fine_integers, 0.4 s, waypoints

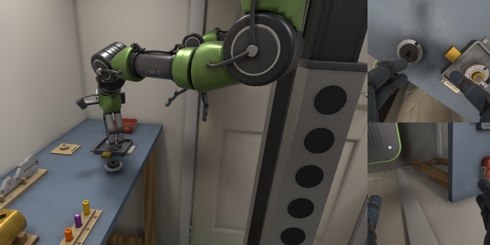R 201 -221 112, 35 0 -94, 94 0 35, 126, tips 0 -75 146, 12 74 147, -12 74 147. L 396 21 88, 0 0 -100, 57 -82 0, 57, tips 0 38 145, 12 -37 147, -12 -37 147. Base. Camera 139 626 385, 8 -93 -36, -99 -10 4
20100,-22129,11203,20246,20342,3625,12610,0,-7486,14558,1152,7367,14672,-1151,7367,14673,39635,2085,8765,29961,9344,-18,5720,0,3765,14514,1152,-3662,14692,-1151,-3669,14683,0,0,0

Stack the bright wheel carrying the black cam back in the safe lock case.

20114,-22151,11194,20251,20343,3627,12610,0,-7483,14560,1151,7361,14675,-1151,7361,14675,38304,5602,5785,30008,9362,-5,5785,0,3735,14516,1151,-3699,14696,-1152,-3706,14686,-4,-3,0
